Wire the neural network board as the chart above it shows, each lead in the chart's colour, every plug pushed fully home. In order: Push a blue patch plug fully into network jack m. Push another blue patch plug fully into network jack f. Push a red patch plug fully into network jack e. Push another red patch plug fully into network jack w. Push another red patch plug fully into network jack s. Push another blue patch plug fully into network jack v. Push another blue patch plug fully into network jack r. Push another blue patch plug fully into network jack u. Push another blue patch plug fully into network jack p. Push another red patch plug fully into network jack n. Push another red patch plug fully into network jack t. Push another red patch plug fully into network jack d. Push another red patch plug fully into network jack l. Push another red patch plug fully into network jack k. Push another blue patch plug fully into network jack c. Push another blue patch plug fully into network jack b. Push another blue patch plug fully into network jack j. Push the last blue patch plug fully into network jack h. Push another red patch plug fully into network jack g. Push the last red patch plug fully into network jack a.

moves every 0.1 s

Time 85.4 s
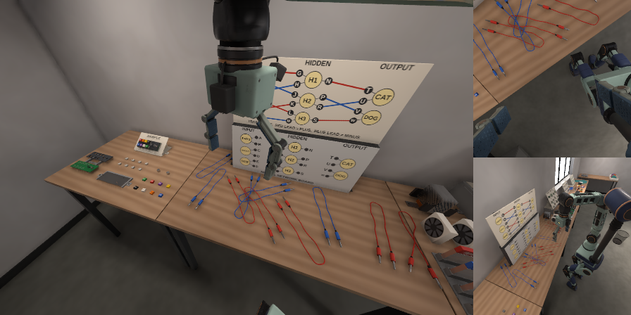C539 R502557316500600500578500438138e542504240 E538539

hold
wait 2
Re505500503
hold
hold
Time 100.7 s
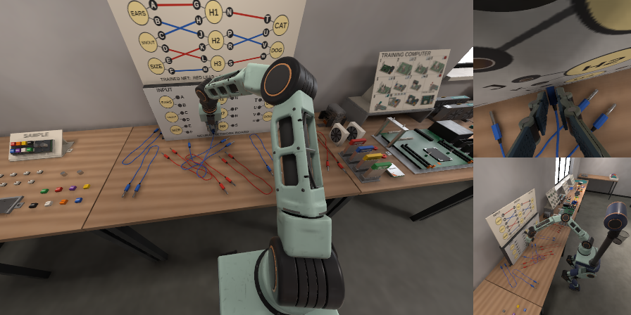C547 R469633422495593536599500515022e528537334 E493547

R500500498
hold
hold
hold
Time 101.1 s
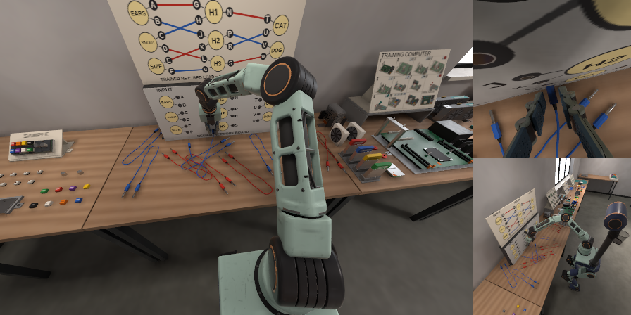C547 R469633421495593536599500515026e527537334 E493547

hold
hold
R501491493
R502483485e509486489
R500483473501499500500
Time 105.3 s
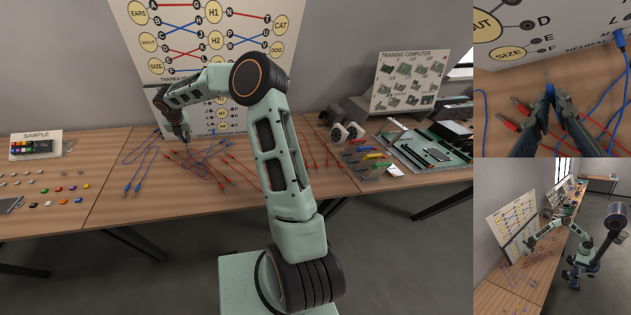C547 R437630400493593537599501516012e510534328 E493547

R497507513500502499500
R499505510
R499502503
hold
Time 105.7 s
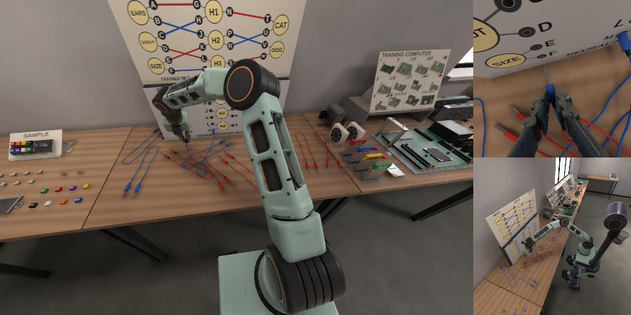C547 R436632403495593537599500515012e508537330 E493547

R500500500
R500500501
R499500507
R498500513500501500500
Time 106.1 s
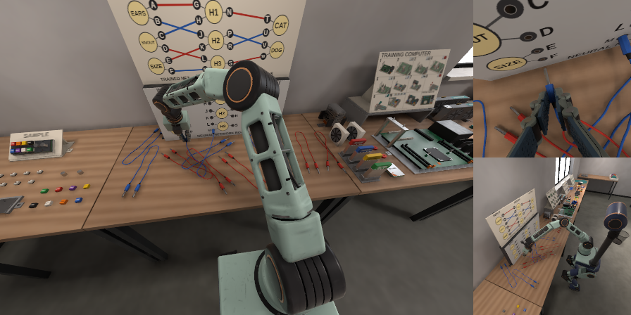C547 R436632405495593537599500514012e508538331 E493547

R498500512
R498500509
R498500509
R498500510
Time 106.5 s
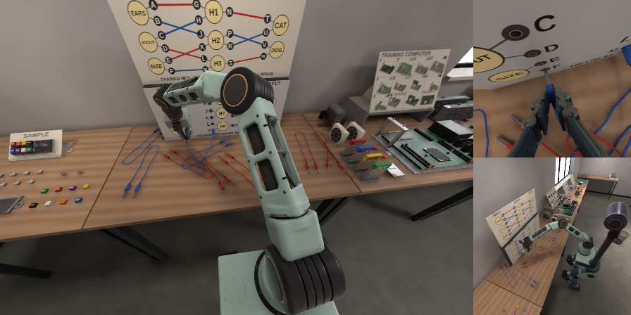C547 R435632409495593537599500514012e506541333 E493547

R498499510501500501500
R498500510502500501500e500506504
R498500512503500501500e499507505
R498499514
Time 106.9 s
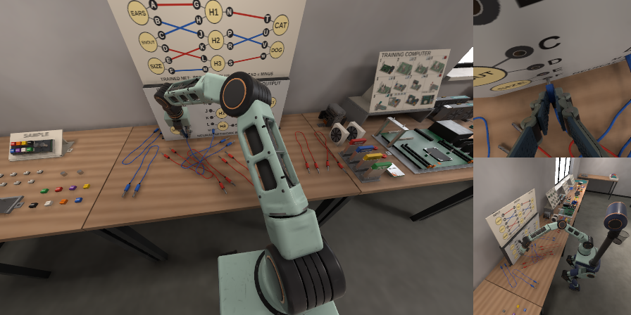C547 R435632413495592538599500513012e505544335 E493547

R498499513
R498499516
R498499515
R498499512
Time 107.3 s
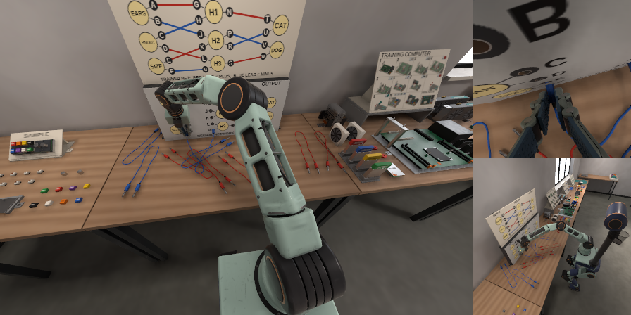C547 R434632417495593537599500513012e504547336 E493547

R499499507
R499499504501500501513
R499499502
R500500498500499500500
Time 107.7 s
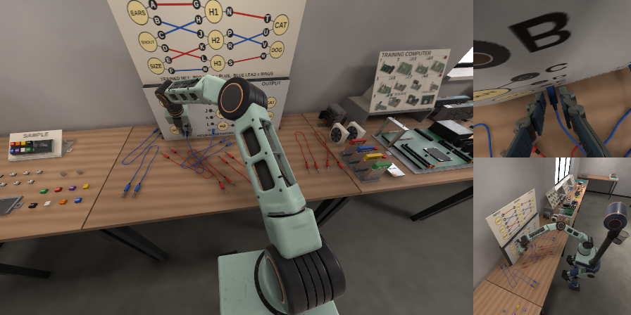C547 R434632416495593537599500513026e504547336 E493547

hold
R501500499500500500500
R500501500
hold
R500499499
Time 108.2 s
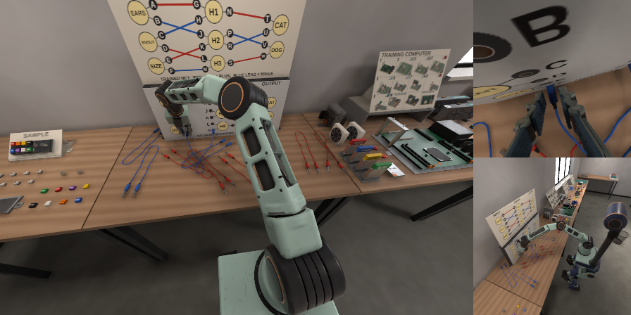C547 R434632416495593537599500514026e504547336 E493547

R501491493
R502483485500499500500
R502482474500493500500
R500490465500485500500
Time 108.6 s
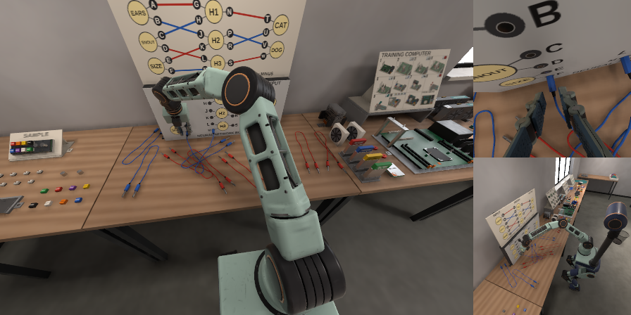C547 R434627412494592538599500516026e508539332 E493547

R489498466500476500500e521485495
R477504470500467500500e517500505
R471512479500465500500e511513513
R472515485500469500500
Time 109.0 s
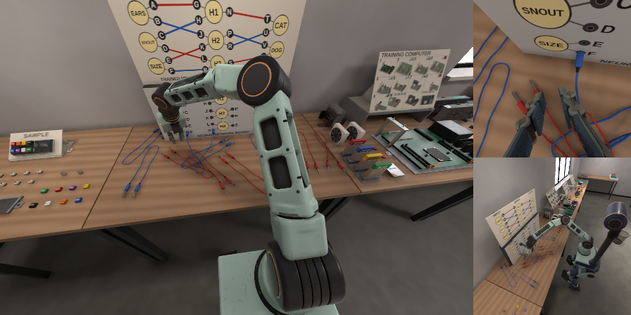C547 R426628397478592531581499559026e515538333 E493547

R480519491499478500500
R490518496499487501500
R497511498
hold
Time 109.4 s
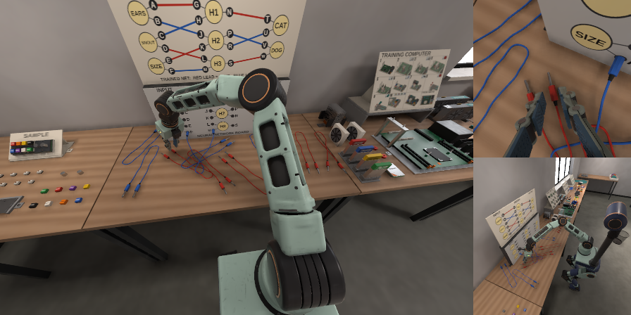C547 R421635394471592525565500576026e515544337 E493547

R500500500500500500500
hold
R500501500
R500506500
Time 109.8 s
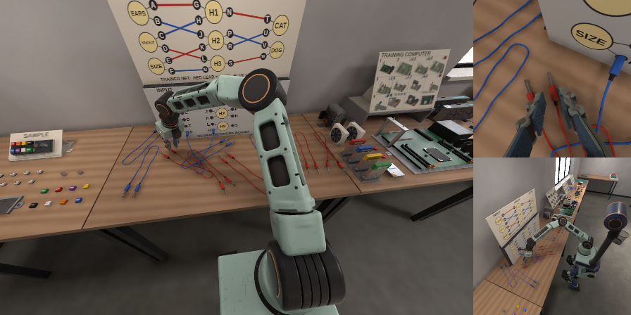C547 R421635394471592525565500576026e515544337 E493547

R500513501
R500516502
R500515501500501500500
R500511500
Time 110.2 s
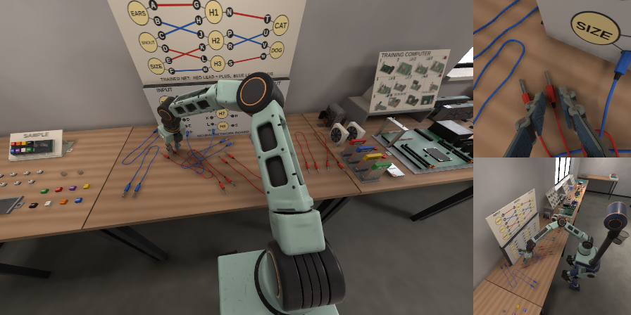C547 R421642394471593525566500575026e514546338 E493547

R500508500500500500474
hold
hold
hold
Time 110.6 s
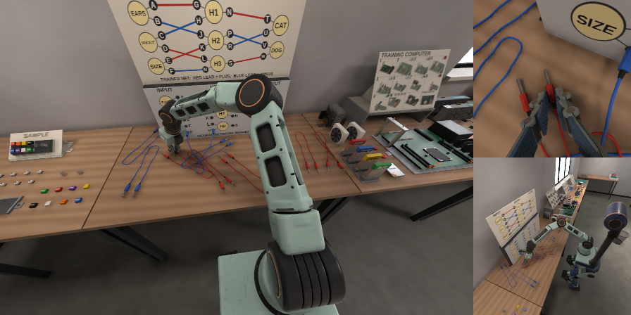C547 R421644394471593525566500575014e514547339 E493547

hold
R500500500
R500498500
R501489500
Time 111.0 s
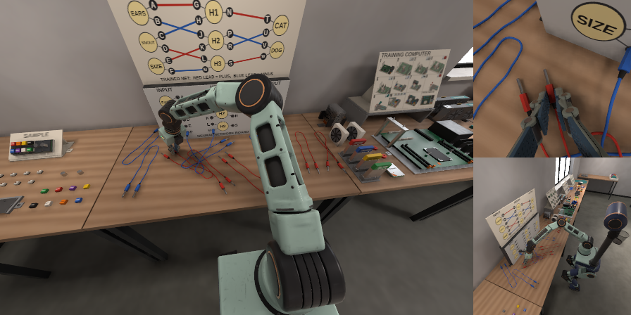C547 R421643394471593525566500575013e514547339 E493547

R502477501501502500500
R508467502501514501500e502478486
R515463502502527502500e499467477
R525465499503534502500e496460468
